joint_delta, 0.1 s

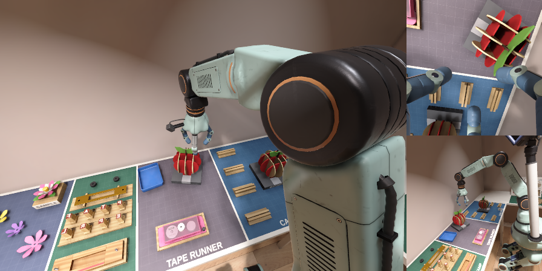R joints -11 15 89 -1 66 31, 480 91 241, 0 1 -100, 94 -34 -1, 58, tips 0 -38 147, 32 19 147, -32 18 147. Torso joints 216. Base. Camera 55 187 689, 71 -20 -68, -28 -96 0

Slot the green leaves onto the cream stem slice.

R495426574492499508502t500500500i501500500m499500500 B500500500
